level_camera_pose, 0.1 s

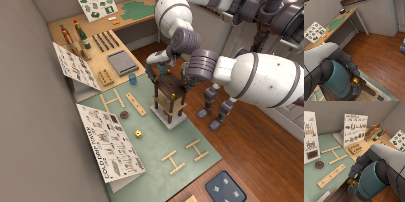R 2 528 520, 0 100 0, -83 0 56, 14, tips 22 40 153, 34 75 155, 9 75 154. L 150 529 461, 0 100 0, 11 0 -99, 15, tips 21 -40 153, 33 -76 154, 9 -75 154. Base. Camera 861, -3 82 58, 100 4 0
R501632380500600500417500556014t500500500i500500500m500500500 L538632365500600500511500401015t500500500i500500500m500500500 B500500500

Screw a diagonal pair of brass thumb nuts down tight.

R500632380500600500417500556000t504521493i498487496m500490496 L537633365500600500511500401000t501478492i498513496m500510496
